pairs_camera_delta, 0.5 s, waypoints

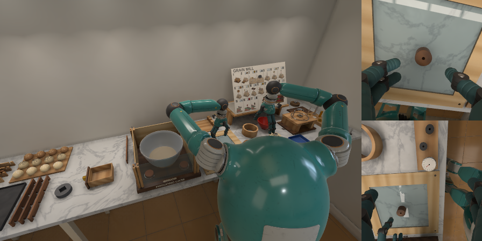R 495 23 1018, 3 84 55, 27 52 -81, 126, tips 0 -75 145, 12 74 146, -12 74 146. L 260 103 1128, 7 84 53, 91 -26 31, 65, tips 0 43 146, 12 -39 147, -12 -39 147. Base. Camera 1687, -4 -83 -56

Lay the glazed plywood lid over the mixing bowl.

R: position x=+1 y=+0 z=+0 rotation rx=+0.0 ry=+0.0 rz=-0.1 grip=-1 thumb thumb_x=+0 thumb_y=-1 thumb_z=+0 index index_x=+0 index_y=+0 index_z=+0 middle middle_x=+0 middle_y=+0 middle_z=+0 | L: position x=+7 y=+15 z=+5 rotation rx=+2.1 ry=+1.6 rz=+2.8 grip=-5 thumb thumb_x=+0 thumb_y=-4 thumb_z=+0 index index_x=+0 index_y=+1 index_z=+0 middle middle_x=+0 middle_y=+1 middle_z=+0 | base forward=+0 left=+0 turn_left=+0.0
